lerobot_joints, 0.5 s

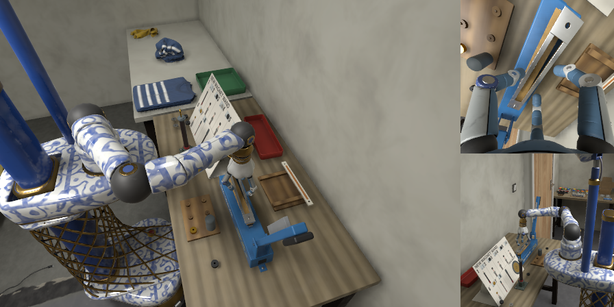R joints 74 88 87 99 -85 85 27, 495 -194 891, 0 7 -100, 100 -5 0, 58, tips 0 -31 147, 34 19 147, -36 20 148. Torso joints 584. Base. Camera 294 -780 1642, 20 70 -69, 96 -30 -2
{"j1.pos": 74.3, "j2.pos": 87.6, "j3.pos": 87.4, "j4.pos": 99.4, "j5.pos": -84.6, "j6.pos": 85.3, "j7.pos": 27.4, "grip.pos": 41, "thumb_x.pos": 0.0, "thumb_y.pos": -31.2, "thumb_z.pos": 146.9, "index_x.pos": 34.5, "index_y.pos": 18.9, "index_z.pos": 147.1, "middle_x.pos": -35.6, "middle_y.pos": 19.7, "middle_z.pos": 147.6, "t1.pos": 584.4, "forward.pos": 0.0, "left.pos": 0.0, "turn_left.pos": 0.0}

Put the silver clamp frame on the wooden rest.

{"j1.pos": 74.3, "j2.pos": 87.6, "j3.pos": 87.4, "j4.pos": 99.5, "j5.pos": -84.7, "j6.pos": 85.3, "j7.pos": 27.4, "grip.pos": 53, "thumb_x.pos": 0.0, "thumb_y.pos": -35.5, "thumb_z.pos": 146.8, "index_x.pos": 44.2, "index_y.pos": 25.7, "index_z.pos": 147.2, "middle_x.pos": -43.6, "middle_y.pos": 25.0, "middle_z.pos": 147.6, "t1.pos": 584.4, "forward.pos": 0.1, "left.pos": 0.1, "turn_left.pos": 0.0}
